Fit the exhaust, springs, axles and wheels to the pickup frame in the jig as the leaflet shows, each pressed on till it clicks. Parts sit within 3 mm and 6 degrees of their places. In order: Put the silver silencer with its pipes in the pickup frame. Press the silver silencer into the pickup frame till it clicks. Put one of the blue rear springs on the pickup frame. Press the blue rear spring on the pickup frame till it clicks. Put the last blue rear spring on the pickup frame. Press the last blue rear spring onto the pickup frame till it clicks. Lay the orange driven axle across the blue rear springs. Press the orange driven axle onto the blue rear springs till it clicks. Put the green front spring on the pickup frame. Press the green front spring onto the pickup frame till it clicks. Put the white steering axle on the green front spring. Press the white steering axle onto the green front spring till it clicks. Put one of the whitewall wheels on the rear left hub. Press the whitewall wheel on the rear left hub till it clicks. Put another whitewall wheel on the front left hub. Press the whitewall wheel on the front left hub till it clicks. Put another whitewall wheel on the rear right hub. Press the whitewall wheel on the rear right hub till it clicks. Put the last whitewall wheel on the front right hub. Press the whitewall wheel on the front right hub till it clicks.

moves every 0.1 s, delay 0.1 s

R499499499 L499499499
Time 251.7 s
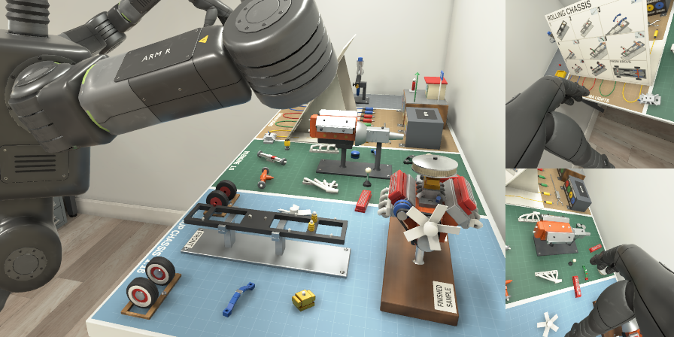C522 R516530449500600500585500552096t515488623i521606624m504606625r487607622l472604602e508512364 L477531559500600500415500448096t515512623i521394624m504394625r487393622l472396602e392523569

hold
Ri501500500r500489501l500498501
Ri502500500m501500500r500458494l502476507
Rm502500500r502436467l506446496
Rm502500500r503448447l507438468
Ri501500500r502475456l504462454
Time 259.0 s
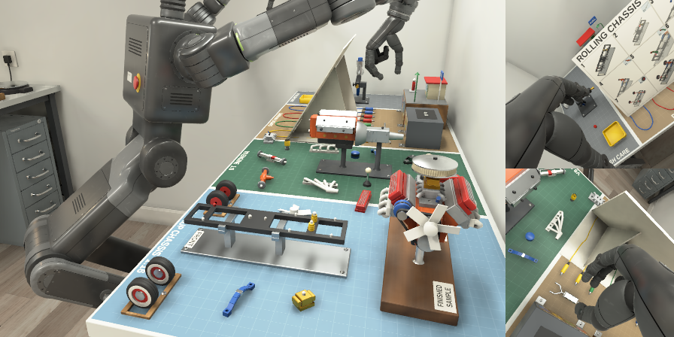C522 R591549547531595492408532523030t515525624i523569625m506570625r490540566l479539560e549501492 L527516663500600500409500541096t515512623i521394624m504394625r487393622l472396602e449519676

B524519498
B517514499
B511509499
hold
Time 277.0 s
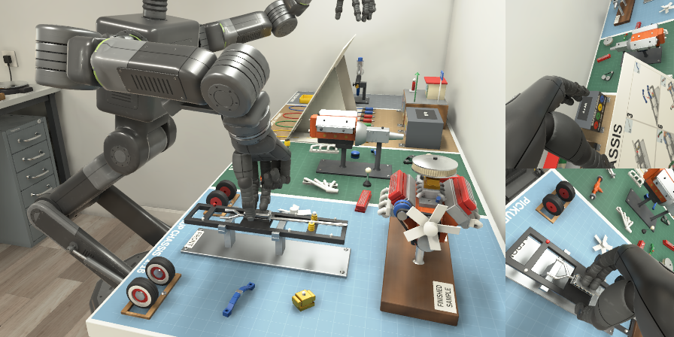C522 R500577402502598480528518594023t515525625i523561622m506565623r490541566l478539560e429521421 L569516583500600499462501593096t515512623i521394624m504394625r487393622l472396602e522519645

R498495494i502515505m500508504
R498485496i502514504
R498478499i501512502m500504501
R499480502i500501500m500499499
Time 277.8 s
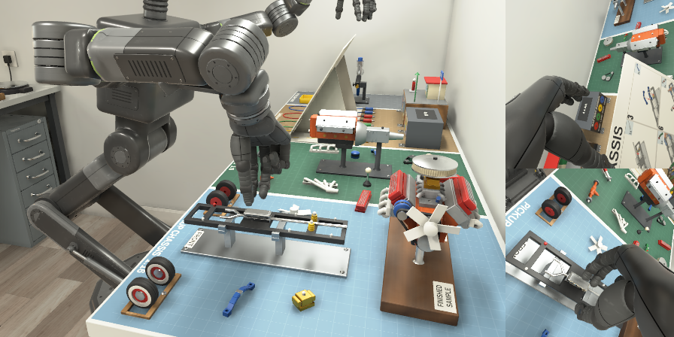C522 R500570401501598479528520594031t515525625i524572626m506570626r490541566l478539560e428519421 L569515582500600500462500593096t515512623i521394624m504394625r487393622l472396602e522519645

hold
hold
R499499501
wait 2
R499499501t500499500i500502501m500499500
Rt500491501i499511502m499492496
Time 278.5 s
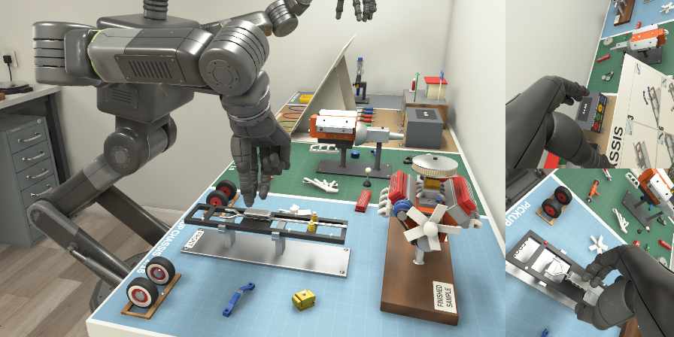C522 R500570400501598479528520594030t515525625i524570626m506569625r490541566l478539560e428519421 L569515582500600500462500593096t515512623i521394624m504394625r487393622l472396602e522519645

Rt500478502i496523502m499478478
Rt500469499i493530498m499478463
Rt500472497i493525496m499486460
hold
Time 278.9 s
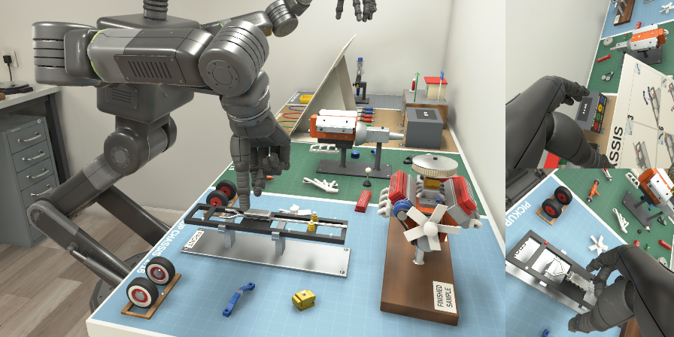C522 R500570400501598479528520594062t515496625i518600626m505545589r490541566l478539560e428519421 L569515582500600500462500593096t515512623i521394624m504394625r487393622l472396602e522519645

Rm501498487
Rm501498493
Ri499500500
R501495507500498500500t500509501i499495501
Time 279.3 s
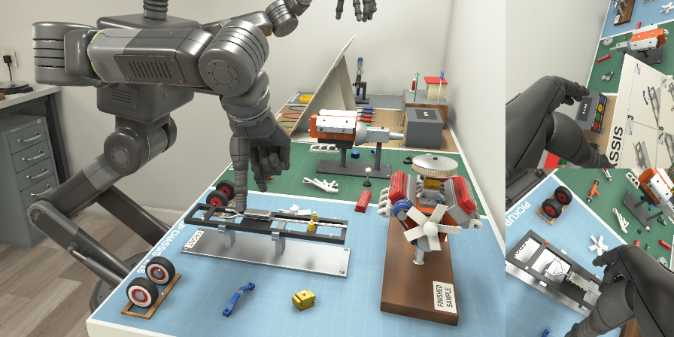C522 R500570400501598479528520594072t515488623i516606624m506543575r490541566l478539560e428519421 L569515582500600500462500593096t515512623i521394624m504394625r487393622l472396602e522519645

R505488517500494500500t500511501i499489502
R511483531500486501500t500512501i500489501
R517482545501477501500t500510498i500488497e519485506
R520484553501470502500t500511492i500488491e527485508
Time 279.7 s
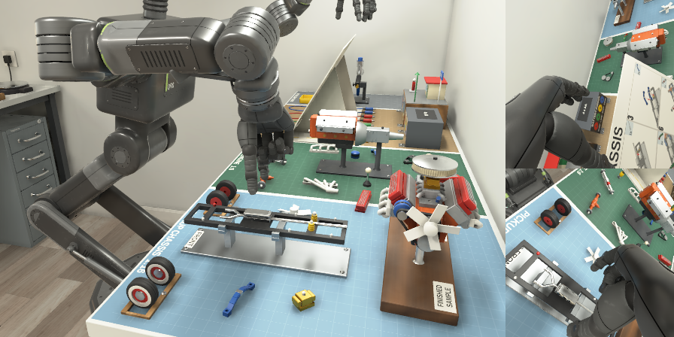C522 R504565412504598480510519598051t515502624i515592625m506543574r490541566l478539560e432516423 L569515581500600500462500593096t515512623i521394624m504394625r487393622l472396602e522519645

R521485555501466502500t500513483i500487484e533487510
R520488555502464503500t501510485i501489486e538488513
R520488554502463503500t501509489i502490491
R520489554501463503500t501511496i501490497
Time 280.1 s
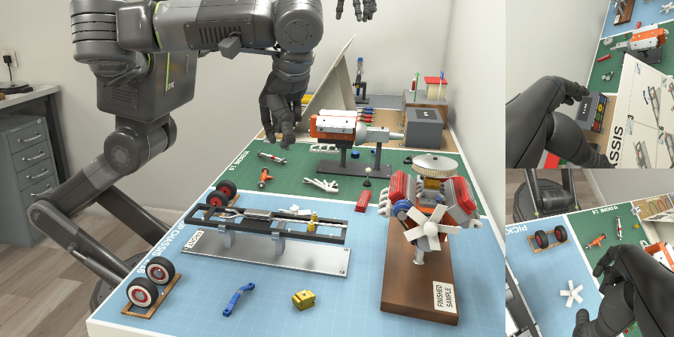C522 R513560435510598486460517590029t516516608i516576608m506543574r490541566l478539560e446510428 L569516582500600500462500593096t515512623i521394624m504394625r487393622l472396602e522519645

R521489554500464502500t501510498i501490499
R520490553500468502500t501511500i501495500
R518491548500474502500i501495500
R514493540500481501500t499495500i500499500
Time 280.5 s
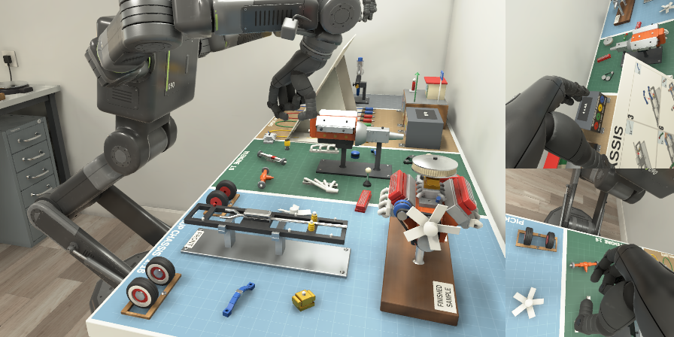C522 R521556454512599490426516565013t517527607i517567608m506543574r490541566l478539560e459507435 L569516582500600500462500593096t515512623i521394624m504394625r487393622l472396602e522519645

R510495529500488500500t500497499i501494498m500500498r500500498l501501498
R506497517500494500500t500499500i500498500m500501500r500499500l500501500e513495512
R502498507
Rt500504500r500500501l500500501
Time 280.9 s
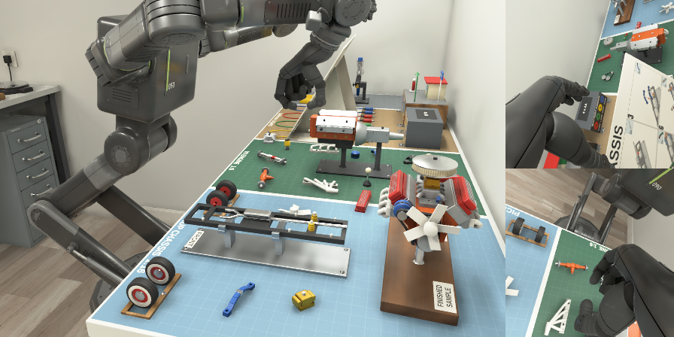C522 R525555465512599492416515553012t517527607i518564607m506544573r490540565l478539559e468504442 L569516582500600500462500593096t515512623i521394624m504394625r487393622l472396602e522519645

Rt500503499i500497499
Rt500502500i500501500
Ri500501500
hold
R499500499
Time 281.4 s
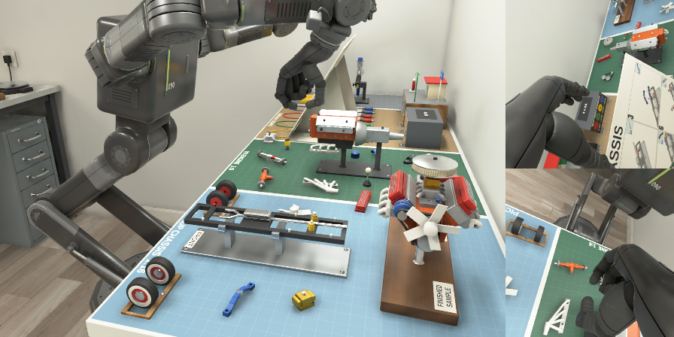C522 R525555465512599492417515553010t517530607i518564607m506544574r490540566l478539560e468504442 L569516582500600500462500593096t515512623i521394624m504394625r487393622l472396602e522519645

hold
hold
hold
B501500504
B505499514
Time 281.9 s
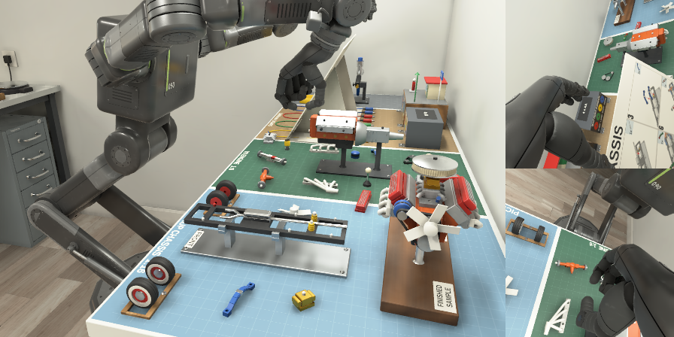C522 R525555465512599492417515553010t517530607i518564607m506544574r490540566l478539560e468505442 L569516582500600500462500593096t515512623i521394624m504394625r487393622l472396602e522519645

R499499500 B510498529
B516497544
B520496557
B523495566
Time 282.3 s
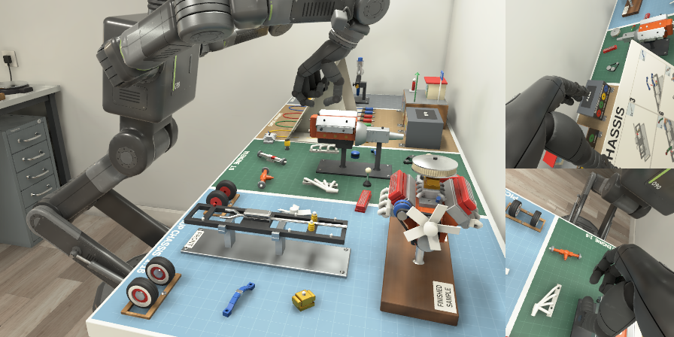C522 R541555475513599493411515543010t517530607i518564607m506544574r490540566l478539560e487505446 L571516597500600500451500587096t515512623i521394624m504394625r487393622l472396602e517519654

B525495572
B526495575
B526496575
B524496569
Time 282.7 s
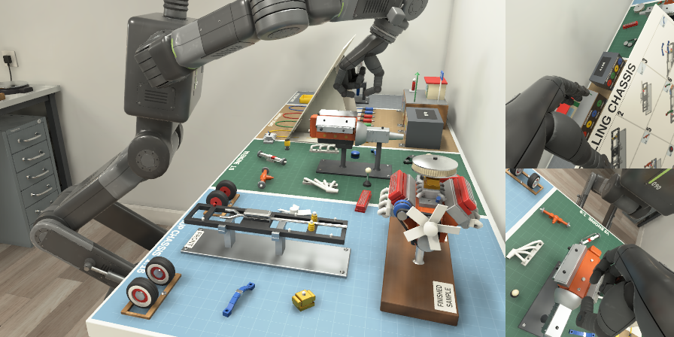C522 R566555498514599496404515523010t517530607i518564607m506544574r490540566l478539560e519505458 L569516623500600500434500575096t515512623i521394624m504394625r487393622l472396602e504519668

R498498500 B522496561
B517497549
B512498536
B507498521
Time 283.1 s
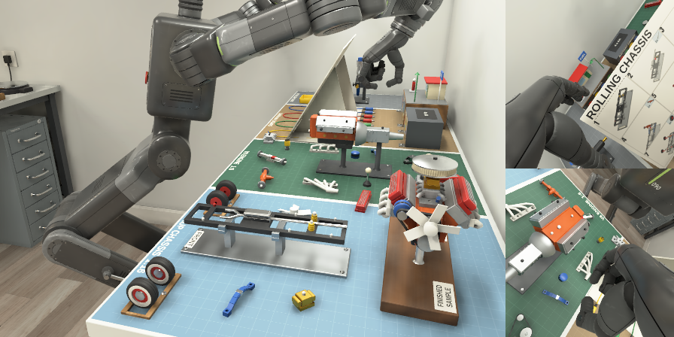C522 R580555518515599498401515508010t517530607i518564607m506544574r490540566l478539560e540504471 L565516642500600500423500564096t515512623i521394624m504394625r487393622l472396602e494519676

hold
hold
hold
hold
